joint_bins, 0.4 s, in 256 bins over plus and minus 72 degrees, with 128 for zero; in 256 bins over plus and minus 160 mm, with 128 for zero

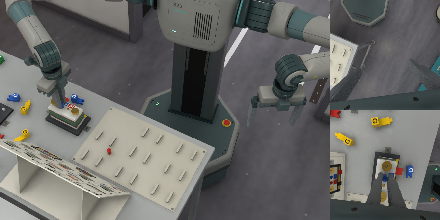R joints 102 66 -101 117 -86 87 150, 511 -378 954, 1 -1 -100, -99 17 -1, 14. L joints 130 66 -110 124 112 -95 78, 447 361 1092, 0 0 -100, -39 92 0, 128. Torso joints 674. Base. Camera 1325 264 2279, -56 -17 -81, -31 95 2

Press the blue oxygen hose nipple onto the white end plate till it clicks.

126 128 127 128 126 126 128 14 128 128 128 128 128 128 128 255 128 128 128 128
